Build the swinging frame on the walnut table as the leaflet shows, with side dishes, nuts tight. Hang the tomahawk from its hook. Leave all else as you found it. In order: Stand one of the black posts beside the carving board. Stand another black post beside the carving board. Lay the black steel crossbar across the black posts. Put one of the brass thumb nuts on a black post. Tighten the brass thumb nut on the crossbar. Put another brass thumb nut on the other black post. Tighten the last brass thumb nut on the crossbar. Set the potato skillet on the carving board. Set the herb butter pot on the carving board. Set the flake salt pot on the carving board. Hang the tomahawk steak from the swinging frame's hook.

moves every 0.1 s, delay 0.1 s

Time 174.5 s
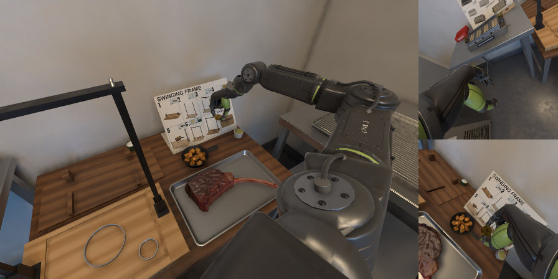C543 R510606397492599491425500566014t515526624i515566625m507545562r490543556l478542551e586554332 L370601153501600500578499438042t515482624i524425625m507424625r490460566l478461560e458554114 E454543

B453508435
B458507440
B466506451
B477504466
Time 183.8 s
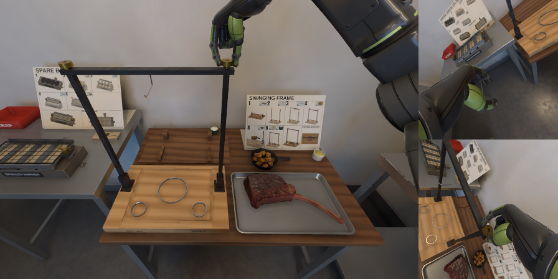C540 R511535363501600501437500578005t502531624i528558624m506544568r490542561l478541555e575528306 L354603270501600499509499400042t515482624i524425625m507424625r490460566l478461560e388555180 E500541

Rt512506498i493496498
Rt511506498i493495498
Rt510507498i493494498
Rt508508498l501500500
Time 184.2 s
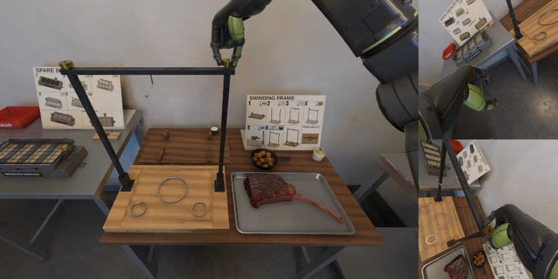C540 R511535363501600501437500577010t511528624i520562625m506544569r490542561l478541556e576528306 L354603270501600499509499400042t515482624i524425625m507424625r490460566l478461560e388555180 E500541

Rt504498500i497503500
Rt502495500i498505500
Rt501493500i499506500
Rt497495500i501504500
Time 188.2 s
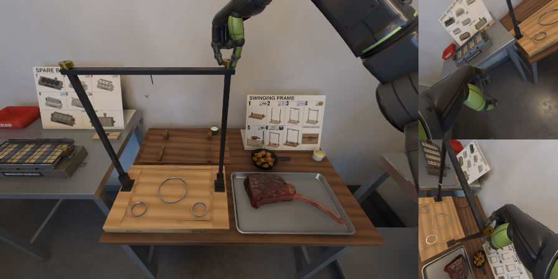C540 R511535363501600501437500577010t514529624i517563625m507544570r490542561l479541556e576528306 L354603270501600499509499400042t515482624i524425625m507424625r490460566l478461560e388555180 E500541

Rt501494500i498505500
Rt500493500i499506500
Rt496495500i503504500
Rt489499500i510500500
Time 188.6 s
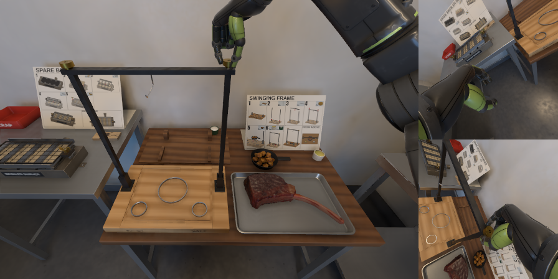C540 R511535363501600501437500578019t516523624i515569625m507544570r490542561l479541556e576528306 L354603270501600499509499400042t515482624i524425625m507424625r490460566l478461560e388555180 E500541

Rt483505500i515495500
Rt483508500i514492500
Rt491509500i507491500
Rt501510500i500491499
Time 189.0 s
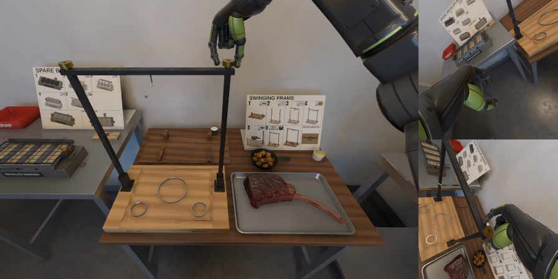C540 R511535363501600501437500578012t497527624i532564625m507544570r490542561l479541556e576528306 L354603270501600499509499400042t515482624i524425625m507424625r490460566l478461560e388555180 E500541

Rt508511499i495489497
Rt509510499i494490497
Rt509505500i496495499
Rt508504500i495497499
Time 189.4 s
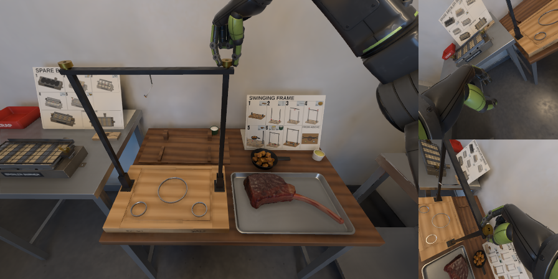C540 R511535363501600501437500578001t500534624i529556624m507544570r490542561l479541556e575528306 L354603270501600499509499400042t515482624i524425625m507424625r490460566l478461560e388555180 E500541

Rt509503499i494497498
Rt511504498i494497497
Rt512505498i494497498
Rt512506498i493496498
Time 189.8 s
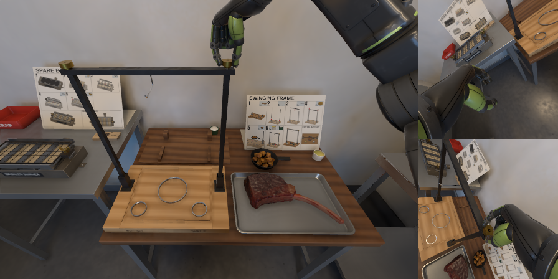C540 R511535363501600501437500577008t506529624i524561624m507544570r490542561l479541556e576528306 L354603270501600499509499400042t515482624i524425625m507424625r490460566l478461560e388555180 E500541

Rt511507498i493495498
Rt509508498
Rt507509498i498493498
Rt502496500i498504500
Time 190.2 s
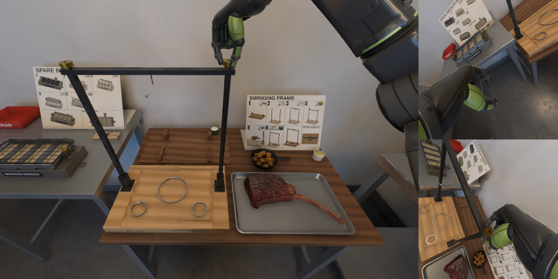C540 R511535363501600501437500577011t515528624i516564625m507544570r490542561l479541556e576528306 L354603270501600499509499400042t515482624i524425625m507424625r490460566l478461560e388555180 E500541

Rt500493500i498506500
Rt497493500i500506500
Rt491497500i506502500
Rt485503500i514497500
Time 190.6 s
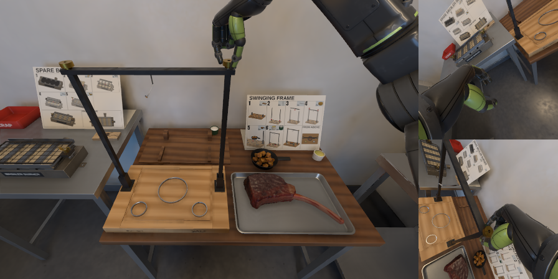C540 R511535363501600501437500578020t515522624i515570625m507544570r490542561l479541556e576528306 L354603270501600499509499400042t515482624i524425625m507424625r490460566l478461560e388555180 E500541

Rt483508500i516492500
Rt488509500i511491500
Rt497509499i503491499
Rt505510499i496490498
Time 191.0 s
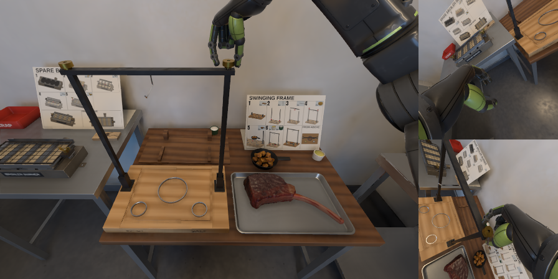C540 R511535363501600501437500578009t497529624i533562625m507544570r490542561l479541556e576528306 L354603270501600499509499400042t515482624i524425625m507424625r490460566l478461560e388555180 E500541

Rt509511499i494490497
Rt509506500i495494498
Rt508504500i496497499
Rt509504500i495497499
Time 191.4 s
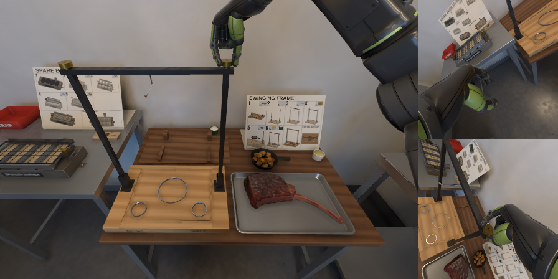C540 R511535363501600501437500578002t501534624i529556624m507544570r490542561l479541556e575528306 L354603270501600499509499400042t515482624i524425625m507424625r490460566l478461560e388555180 E500541

Rt510504499i494498498
Rt511504498i494497498
Rt511505498i493497498
Rt511506498i493495498
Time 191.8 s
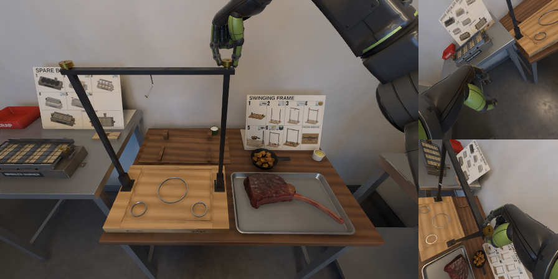C540 R511535363501600501437500577008t507530624i523561624m507544570r490542561l479541556e575528306 L354603270501600499509499400042t515482624i524425625m507424625r490460566l478461560e388555180 E500541

Rt510507498i494494498
hold
Rt503496500i498503500
Rt501493500i499506500
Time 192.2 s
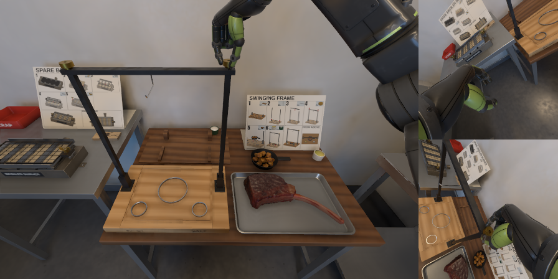C540 R511535363501600501437500577010t516529624i516564625m507544570r490542561l479541556e576528306 L354603270501600499509499400042t515482624i524425625m507424625r490460566l478461560e388555180 E500541

Rt499493500i499506500
Rt494495500i503504500
Rt487501500i511499500
Rt483506500i516494500
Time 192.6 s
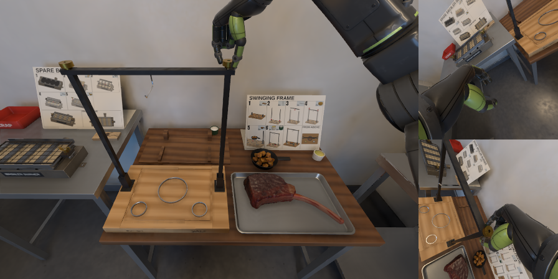C540 R511535364501600501437500578021t513522624i517570625m507544570r490542561l479541556e576528306 L354603270501600499509499400042t515482624i524425625m507424625r490460566l478461560e388555180 E500541

Rt485509500i514492500
Rt493509500i506491500
Rt502510500i498490499
Rt508511499i494489497
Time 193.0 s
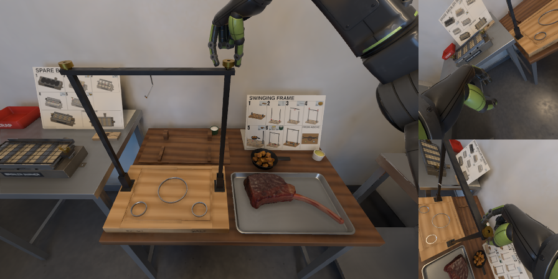C540 R511535363501600501437500578007t497530624i533561625m507544570r490542561l479541556e576528306 L354603270501600499509499400042t515482624i524425625m507424625r490460566l478461560e388555180 E500541

Rt510507500i494492498
Ri496496499
Rt509504499i496497498
Rt509504499i495497498
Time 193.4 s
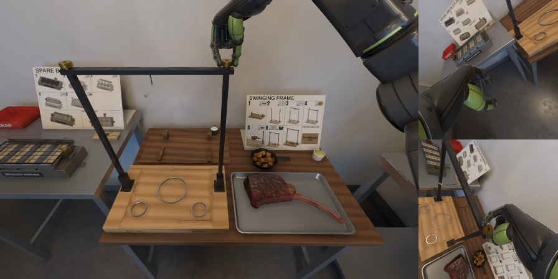C540 R511535363501600501437500578003t501533624i528557625m507544570r490542561l479541556e575528306 L354603270501600499509499400042t515482624i524425625m507424625r490460566l478461560e388555180 E500541

R501500499t511504498i494497497
Rt511505498i493497498
Rt512506498i493496498
Rt511507498i494494498
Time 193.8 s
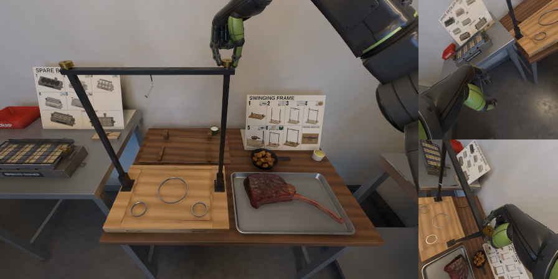C540 R511535363501600501437500577010t510529624i521562625m507544570r490542561l479541556e576528306 L354603270501600499509499400042t515482624i524425625m507424625r490460566l478461560e388555180 E500541

Rt509508498i496493498
Rt504498500i497503500
Rt501495500i498505500
Rt500493500i498506500
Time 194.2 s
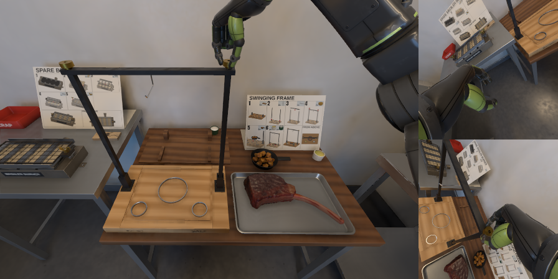C540 R511535363501600501437500577012t517527624i516565625m507544570r490542561l479541556e576528306 L354603270501600499509499400042t515482624i524425625m507424625r490460566l478461560e388555180 E500541

Rt497494500i501504500
Rt490498500i508501500
Rt484504500i515496500
Rt483509500i516492500
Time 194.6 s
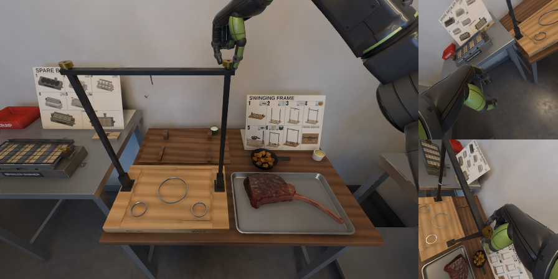C540 R511535363501600501437500578020t510522624i520569625m507544570r490542561l479541556e576528306 L354603270501600499509499400042t515482624i524425625m507424625r490460566l478461560e388555180 E500541

Rt490510500i509491500
Rt499510500i501491499
Rt507511499i495490498
Rt509510499i494490497
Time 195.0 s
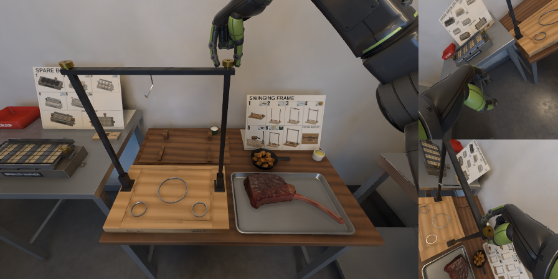C540 R511535363501600501437500578005t498532624i532559625m507544570r490542561l479541556e576528306 L354603270501600499509499400042t515482624i524425625m507424625r490460566l478461560e388555180 E500541

Rt509506500i496495499
Rt508504500i496496499
Rt509503499i495497498
Rt510504498i494497497
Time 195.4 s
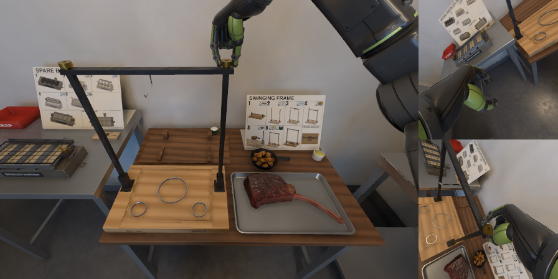C540 R511535363501600501437500578003t502533624i528557625m507544570r490542561l479541556e575528306 L354603270501600499509499400042t515482624i524425625m507424625r490460566l478461560e388555180 E500541

Rt509504498i493498498
Rt509504498i494499499
Rt508504498i494498499
Rt506503498i495498499
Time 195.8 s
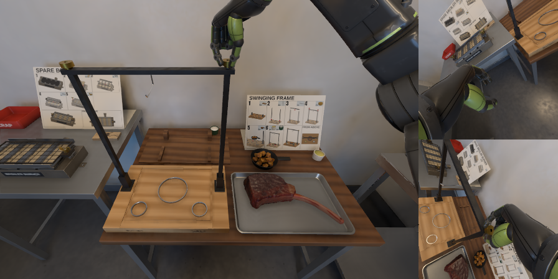C540 R510535363501600501437500577002t515534623i520557623m507544570r490542561l479541556e576528306 L354603270501600499509499400042t515482624i524425625m507424625r490460566l478461560e388555180 E500541

Rt504502499
R505499502500501500500t500489502i497509502
Rt499485502i497513502
Rt497487501i498512501
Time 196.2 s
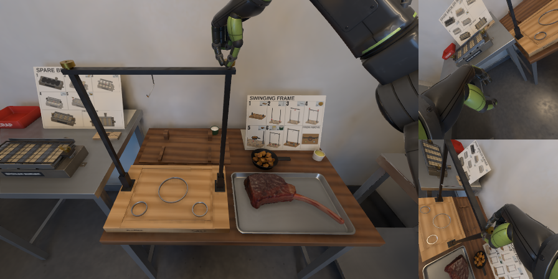C540 R510535363501600500437501577007t517531623i516561624m507544570r490542561l479541556e576528306 L355603270501600499509499400042t515482624i524425625m507424625r490460566l478461560e388555180 E500541

R504499501t493494500i505505500
Rt486501500i512498500
Rt482507500i516493500
Rt487509500i512491500
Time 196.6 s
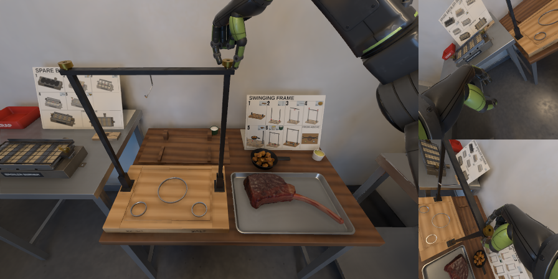C541 R511535363501600500437500578019t506523624i524568625m507544570r490542561l479541556e575528306 L354603270501600499509499400042t515482624i524425625m507424625r490460566l478461560e388555180 E500541

Rt495510500i505491499
Rt504510500i497491498
Rt508511500i494490498
Rt509506500i495493499
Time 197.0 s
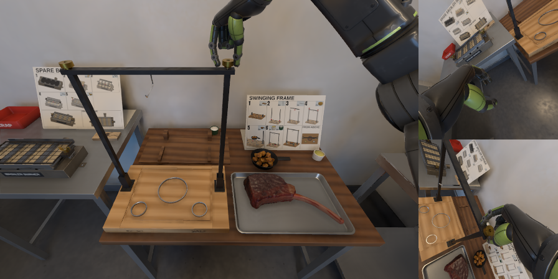C540 R511535363501600500437501578003t499533624i530557624m507544570r490542561l479541556e576528306 L354603270501600499509499400042t515482624i524425625m507424625r490460566l478461560e388555180 E500541

Ri497497499
Rt507503499i496499498
Rt508503499i495499498
Rt510503498i495499498
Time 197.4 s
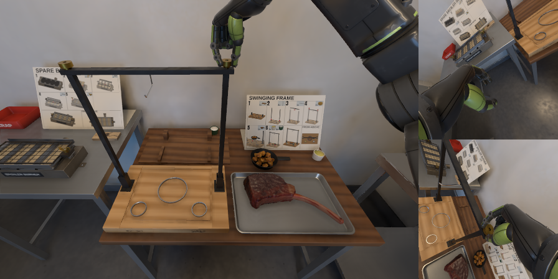C540 R511535363501600500437500578002t503533624i527556623m507544570r490542561l479541556e575528306 L354603270501600499509499400042t515482624i524425625m507424625r490460566l478461560e388555180 E500541

Rt510504498i494499499
Rt510505498i493498499
Rt507504498i494498499
Rt505503498
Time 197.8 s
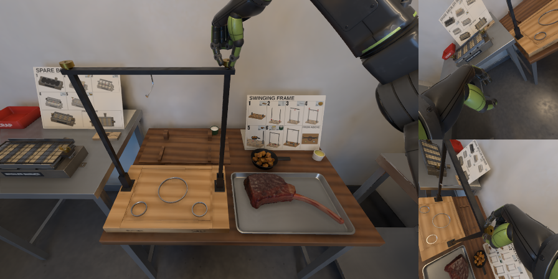C540 R510535363501600500437501578003t514534623i519558623m507544570r490542561l479541556e576528306 L354603270501600499509499400042t515482624i524425625m507424625r490460566l478461560e388555180 E500541

Rt501491501i497508501
Rt499487502i497511502
Rt499487502i498512502
Rt496493501i502506501
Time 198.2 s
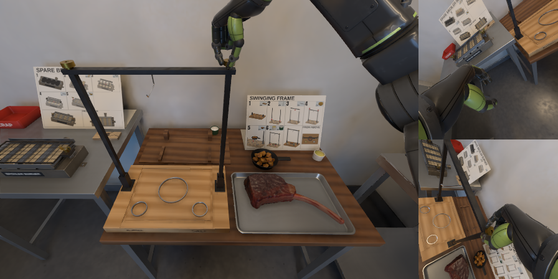C540 R511535363501600500437500577014t516526623i516566625m507544570r490542561l479541556e576528306 L355603270501600499509499400042t515482624i524425625m507424625r490460566l478461560e388555180 E500541

Rt489499500i510500500
Rt483505500i515495500
Rt483508500i514492500
Rt491509500i507492499
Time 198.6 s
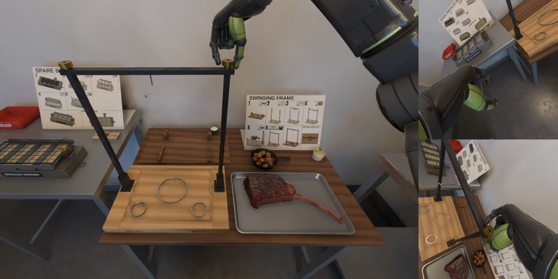C541 R511535363501600500437500578016t503525624i528567625m507544570r490542561l479541556e575528306 L354603270501600499509499400042t515482624i524425625m507424625r490460566l478461560e388555180 E500541

Rt501510500i500491499
Rt508511500i495490498
Rt509510499i494490498
Rt508505500i496495499
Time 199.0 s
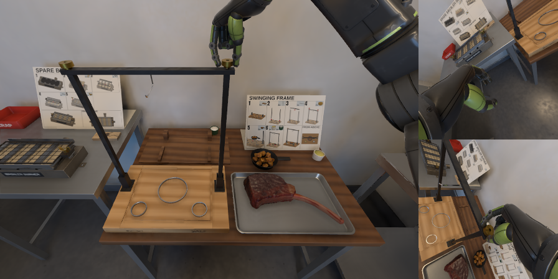C540 R511535363501600500437500578000t501534625i529555624m507544570r490542561l479541556e575528306 L354603270501600499509499400042t515482624i524425625m507424625r490460566l478461560e388555180 E500541

Rt507503499i496498498
Rt508503499i496498498
Rt509503498i495499498
Rt510503498i494499498
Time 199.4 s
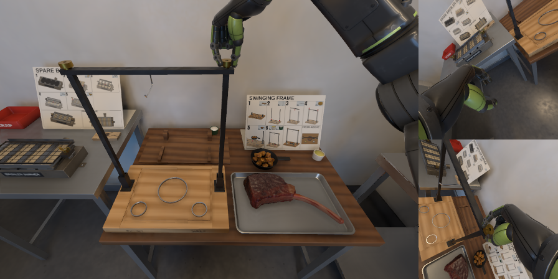C540 R511535363501600500437501578003t504532624i526557624m507544570r490542561l479541556e575528306 L354603270501600499509499400042t515482624i524425625m507424625r490460566l478461560e388555180 E500541

Rt510504498i493498499
Rt509505498i494497499
Ri496498499
Rt504502499
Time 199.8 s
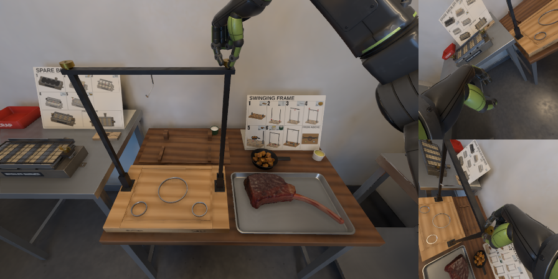C540 R510535363501600500437501577001t516535622i518558623m507544570r490542561l479541556e576528306 L354603270501600499509499400042t515482624i524425625m507424625r490460566l478461560e388555180 E500541

Rt500488502i497510502
Rt499485502i497513502
Rt497487501i499511501
Rt491495500i506504500
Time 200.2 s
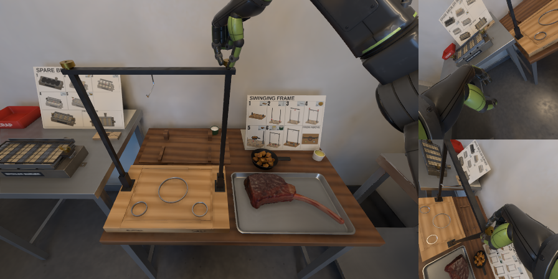C540 R511535363501600501437500578017t517525624i515568625m507544570r490542561l479541556e576528306 L354603270501600499509499400042t515482624i524425625m507424625r490460566l478461560e388555180 E500541

Rt484502500i513497500
Rt482508500i516492500
Rt488509500i511491500
Rt498510500i503491499
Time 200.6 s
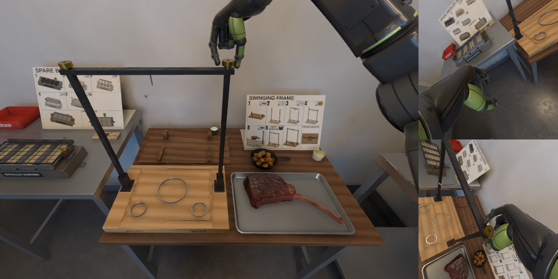C540 R511535363501600500437500578013t499526624i531565625m507544570r490542561l479541556e575528306 L354603270501600499509499400042t515482624i524425625m507424625r490460566l478461560e388555180 E500541

Rt506510500i496490498
Rt508511499i493490497
Rt508506500i495494499
Rt507504499i497498499
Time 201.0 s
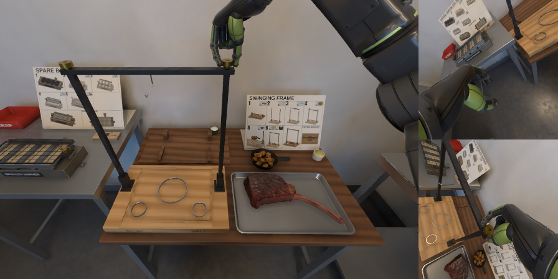C540 R511535363501600500437500578000t501535624i528554623m507544570r490542561l479541556e575528306 L354603270501600499509499400042t515482624i524425625m507424625r490460566l478461560e388555180 E500541

Rt508503499i497499499
Rt509503499i495499498
Rt510503498i494499498
Rt510504498i493498498
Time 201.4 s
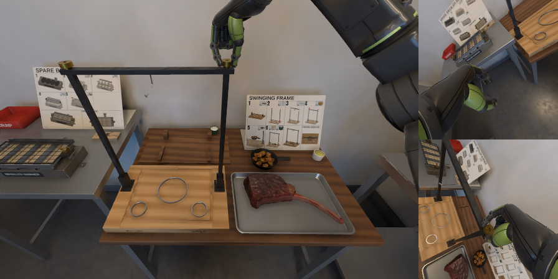C540 R511535363501600500437500578004t506532624i525558624m507544570r490542561l479541556e575528306 L354603270501600499509499400042t515482624i524425625m507424625r490460566l478461560e388555180 E500541

Rt510505498i494497499
Rt507504498i495498499
hold
Rt500490502i497508502
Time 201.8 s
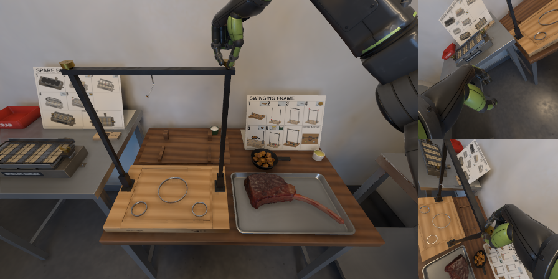C540 R510535363501600500437501577000t518536622i517558623m507544570r490542561l479541556e576528306 L354603270501600499509499400042t515482624i524425625m507424625r490460566l478461560e388555180 E500541

Rt498486502i497512502
Rt498487502
R504500501t494493500i503506500
R502500500t487500500i511499500
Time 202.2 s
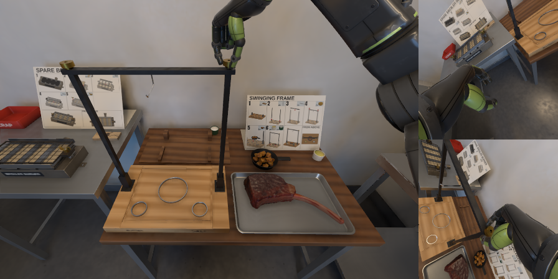C540 R511535363501600501437500578019t516523624i515569625m507544570r490542561l479541556e576528306 L354603270501600499509499400042t515482624i524425625m507424625r490460566l478461560e388555180 E500541

Rt483506500i516494500
Rt485509500i514492500
Rt493509500i506491499
Rt502510500i498491499
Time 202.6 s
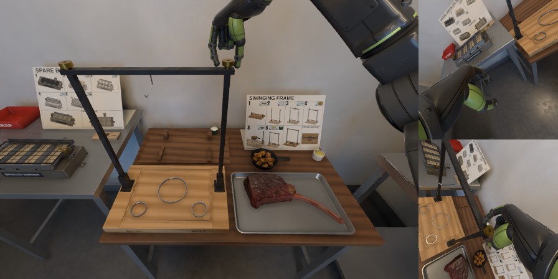C540 R511535363501600500437501578009t497529624i533562625m507544570r490542561l479541556e576528306 L354603270501600499509499400042t515482624i524425625m507424625r490460566l478461560e388555180 E500541

Rt508511500i494490498
Rt510507500
Ri496496499
Rt507503499i496498499
